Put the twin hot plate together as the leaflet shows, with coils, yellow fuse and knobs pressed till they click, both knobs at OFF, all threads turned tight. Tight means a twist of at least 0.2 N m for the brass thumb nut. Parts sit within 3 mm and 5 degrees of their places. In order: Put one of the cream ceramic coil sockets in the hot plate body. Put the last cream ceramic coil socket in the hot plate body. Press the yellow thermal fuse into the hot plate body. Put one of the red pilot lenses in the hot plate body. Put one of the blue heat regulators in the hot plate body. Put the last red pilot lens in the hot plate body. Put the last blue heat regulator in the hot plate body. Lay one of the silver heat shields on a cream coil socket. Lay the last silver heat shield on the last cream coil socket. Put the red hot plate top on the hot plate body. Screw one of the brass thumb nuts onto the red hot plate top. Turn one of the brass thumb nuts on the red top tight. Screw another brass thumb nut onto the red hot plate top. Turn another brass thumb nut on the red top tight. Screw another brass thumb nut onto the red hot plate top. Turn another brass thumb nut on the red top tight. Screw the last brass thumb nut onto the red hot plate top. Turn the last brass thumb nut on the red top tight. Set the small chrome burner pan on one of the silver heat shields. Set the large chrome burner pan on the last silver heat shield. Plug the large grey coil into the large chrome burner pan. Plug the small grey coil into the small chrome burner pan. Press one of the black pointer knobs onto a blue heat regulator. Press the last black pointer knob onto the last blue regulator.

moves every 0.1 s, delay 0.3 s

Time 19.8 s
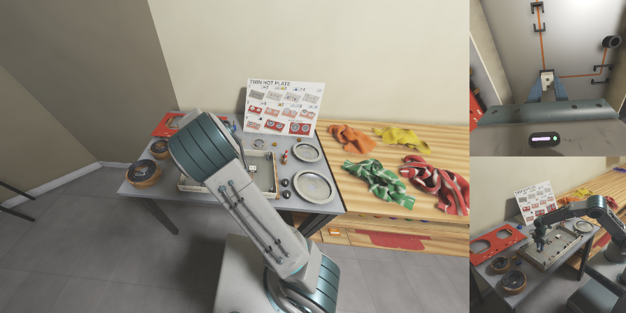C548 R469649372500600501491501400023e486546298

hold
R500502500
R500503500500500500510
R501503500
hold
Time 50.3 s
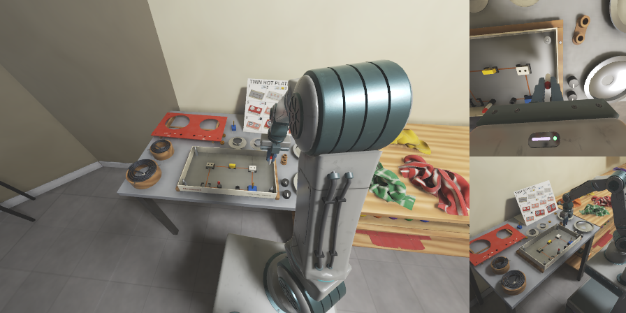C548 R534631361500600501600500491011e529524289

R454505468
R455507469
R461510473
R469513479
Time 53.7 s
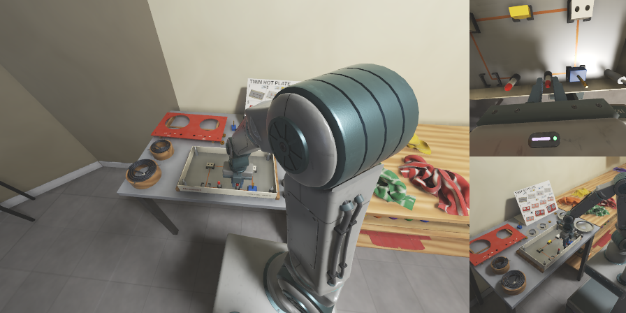C548 R502641340498600500600502491020e523522280

R501468500
R500482500
hold
hold
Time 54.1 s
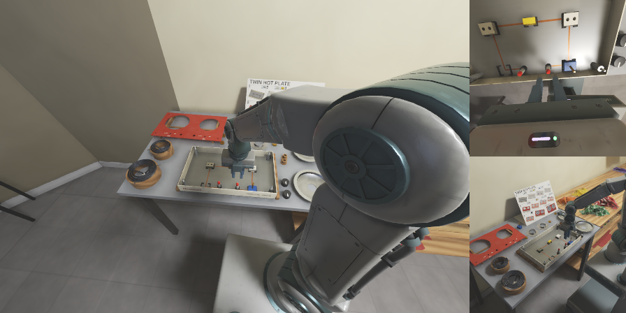C548 R502624340498600500600502491020e532519272

hold
hold
B500500496
B500500488
B500500478
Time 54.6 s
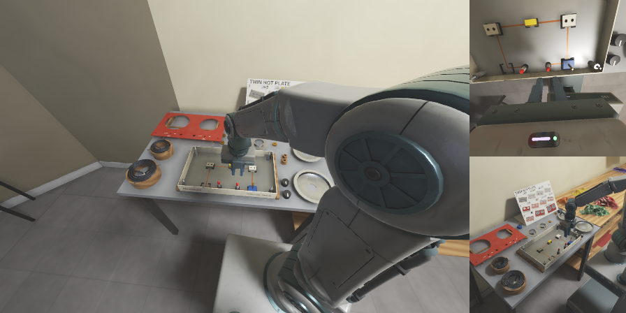C548 R502623340498600500600502491020e532519271

R501500500 B500500469
B500500461
B500500453
B500500445
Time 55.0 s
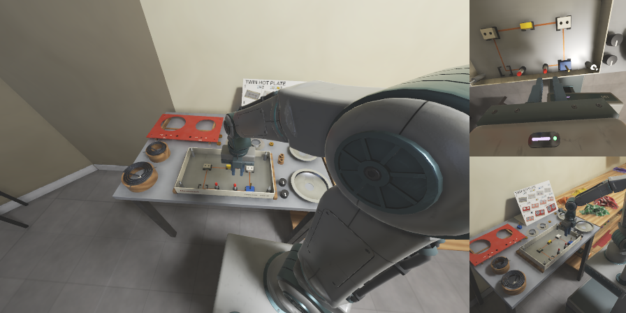C548 R502623340498600500600502491020e533519271

R501500500 B500500439
B500500433
B500500427
B500500422
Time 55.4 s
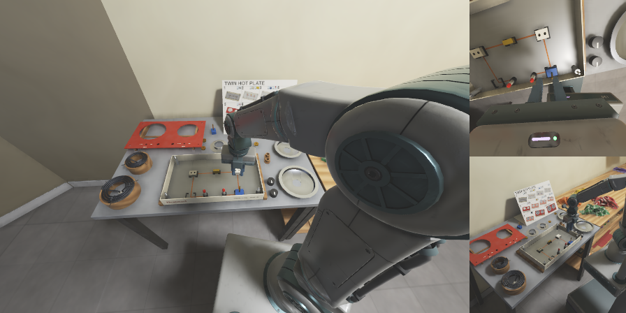C548 R502623340498600500600502491020e533519271

B500500418
B500500415
R501500501 B500500413
B500500411
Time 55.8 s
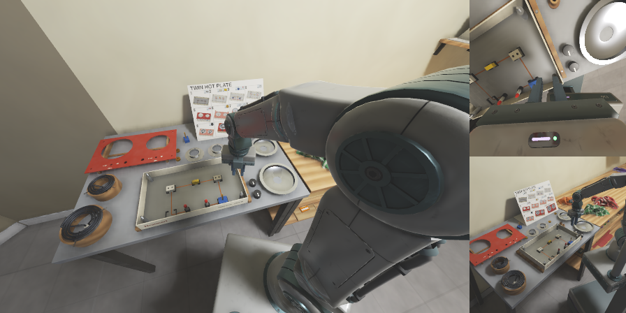C548 R503623340498600500600502491020e533519271

B500500411
B500500411
B500500413
B500500416
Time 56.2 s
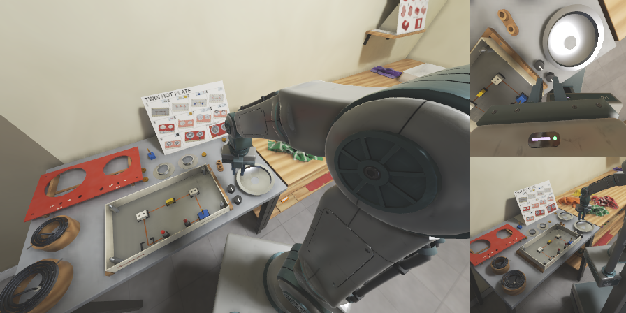C548 R503623340498600500600502491020e533519271

B500500419
B500500423
B500500428
R499499499 B500500435
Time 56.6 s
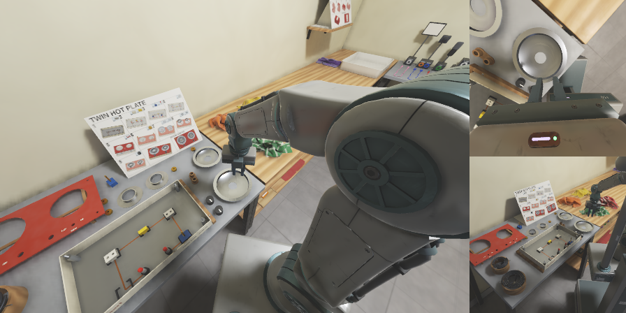C548 R503623340498600500600502491020e533519271

B500500442
B500500449
B500500456
B500500464
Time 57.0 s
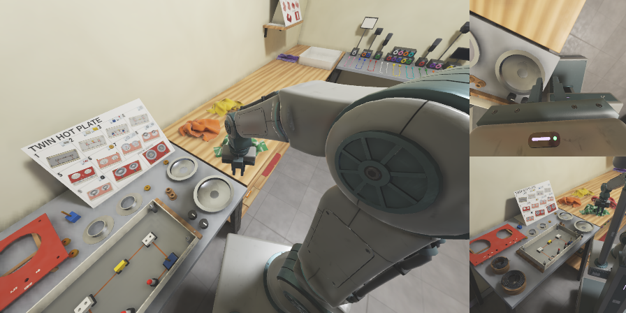C548 R503623340498600500600502491020e533519271

B500500472
B500500481
B500500491
R499500500 B497500498
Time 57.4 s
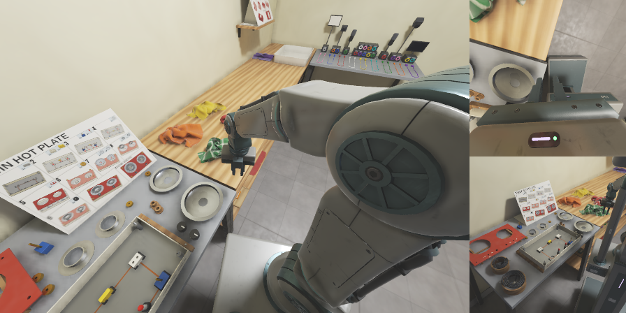C548 R502623340498600500600502491020e533519271

B488500501
B475500501
B462500501
B452500501
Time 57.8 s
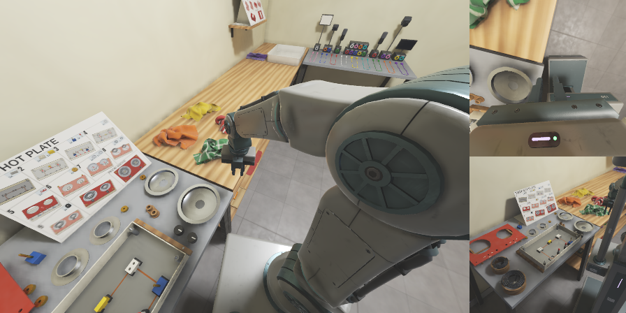C549 R502623339498600500600502491020e532519270

R500500499 B443500501
B437500501
B432500502
B431500502
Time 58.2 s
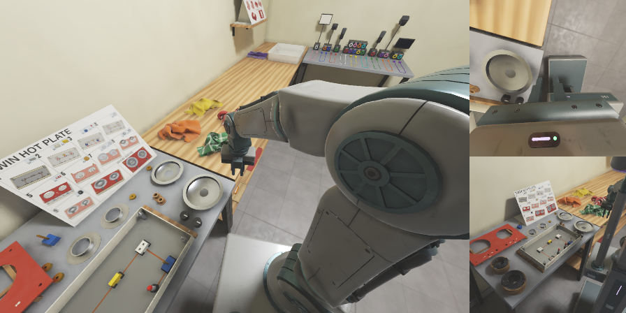C548 R502623339498600500600502491020e532519271

B432500501
B436500501
B441500501
B449500501
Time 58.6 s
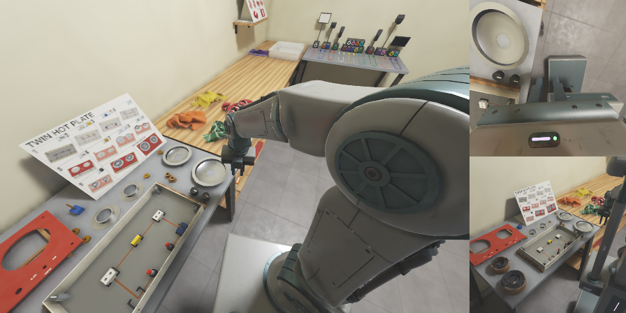C548 R502623340498600500600502491020e533519271

B459500500
B471500500
B483500500
B495500501
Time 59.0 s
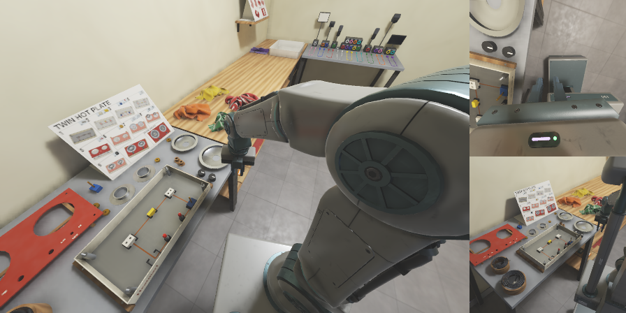C548 R502623340498600500600502491020e533519272

B502500506
B505500514
B506500524
B508500533
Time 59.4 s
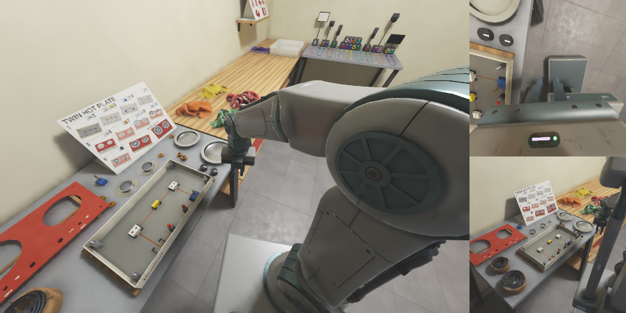C548 R502623340498600500600502491020e533519271

B510500541
R499500500 B512500548
B514501555
R499500500500499500500 B516501561
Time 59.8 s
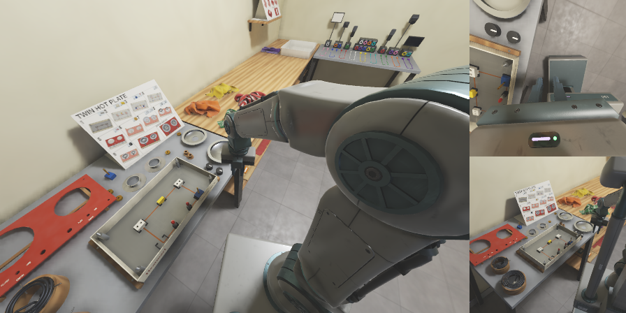C548 R502623340498600500600502491020e533519271

R500500500 B518501567
B519501572
B520501578
B521502582
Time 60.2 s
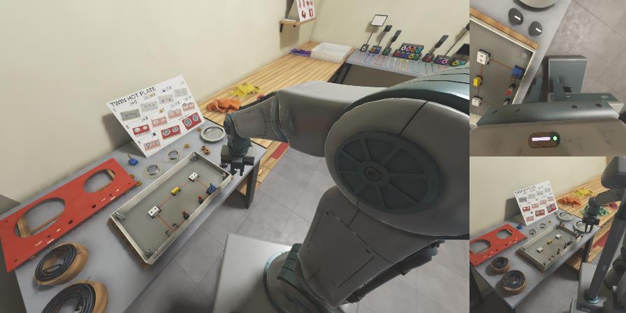C548 R502623339498600500600502492020e532519271

B522502585
B523502587
B523502587
B523502589
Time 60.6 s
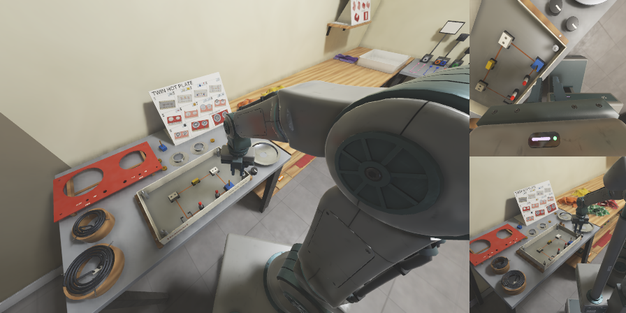C548 R502623339498600500600502492020e532519271

B523502589
B523502587
B522502585
B521502582
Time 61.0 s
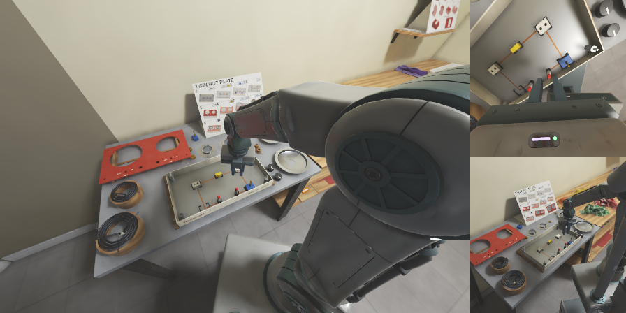C548 R502623339498600500600502492020e532519271

B520502579
B520502574
B519502569
B517502564
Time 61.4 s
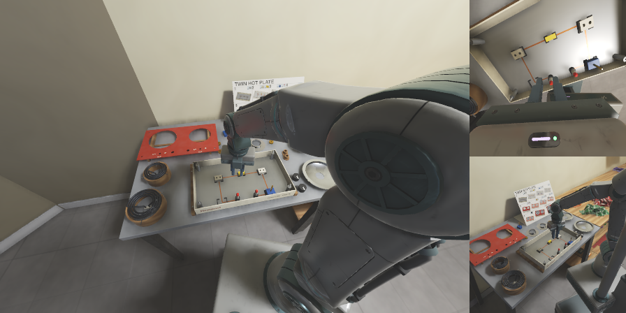C548 R502623339498600500600502492020e533519271

B515501557
B513501551
B511501543
B509501537
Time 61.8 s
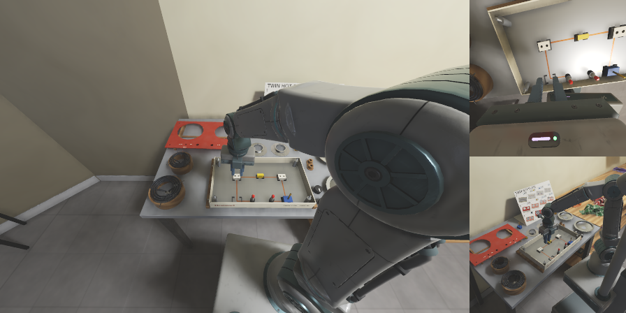C548 R502623339498600500600502492020e533519271

B507501528
R501500500 B505501521
B503501512
R501500500
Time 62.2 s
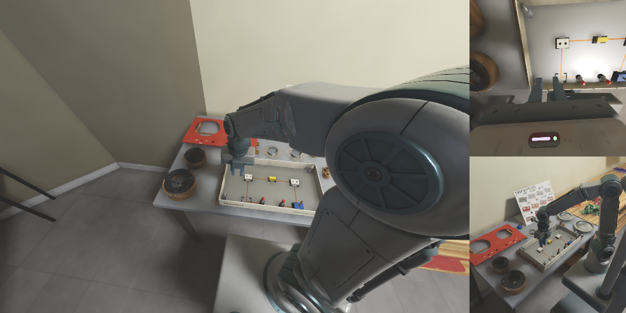C548 R502623339498600500600502492020e533519271

hold
hold
hold
R510502517500508500532 B500500500
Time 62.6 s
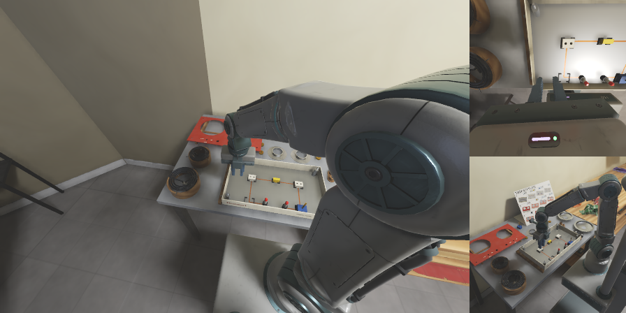C548 R502623339498600500600502492020e533519271

R520505534500516500500
R526507547499522500500
R528508549500523500500
R530508551500524499500
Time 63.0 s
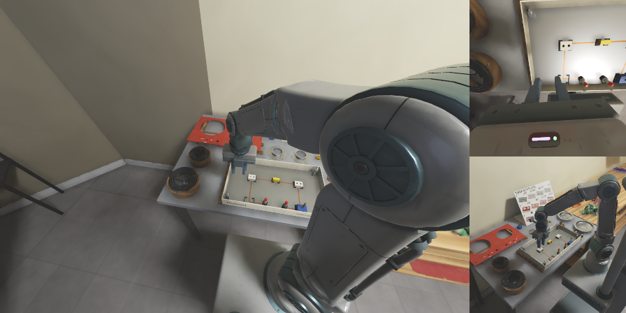C548 R506624346498600500598502481052e530520275

R530508551500524499500
R530508551500524500500
R529508550500524500500
R530507551500524500500e489525543
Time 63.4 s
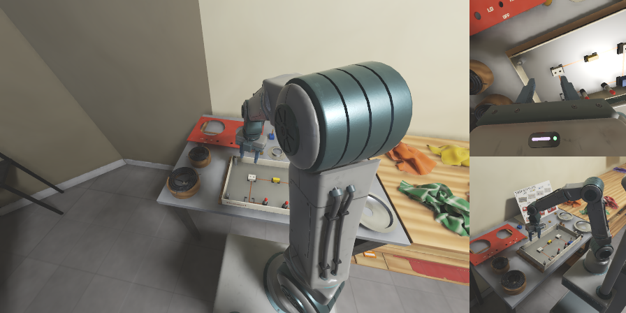C548 R518626366499600499586500449052e522526291

R529508551500524499500
R530508551501524499500
R530508550501524500500
R530508550501524500500
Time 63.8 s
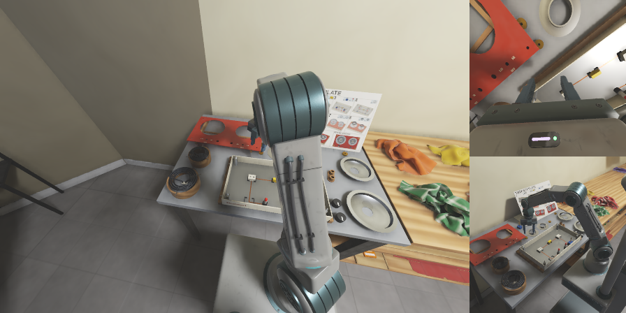C548 R530629387499600499564500423052e518536309

R529508551500524500500
R529508551500525499500
R530508550500524499500
R528507546501522500500
